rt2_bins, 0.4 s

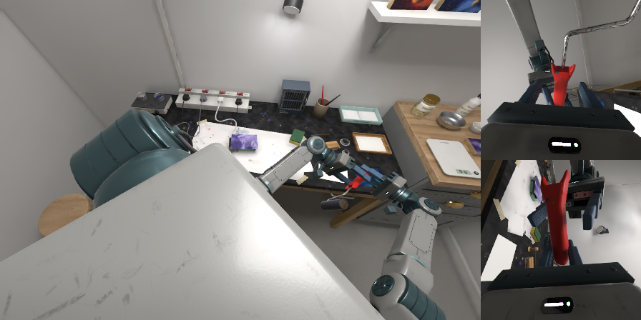R 695 54 232, 0 100 -9, 0 9 100, 25. L 638 42 234, 31 -89 -33, 0 35 -94, 74. Camera 99 57 849, 34 44 -83, 79 -61 0

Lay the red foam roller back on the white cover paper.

0 128 128 128 128 128 128 254 128 128 128 128 129 128 185
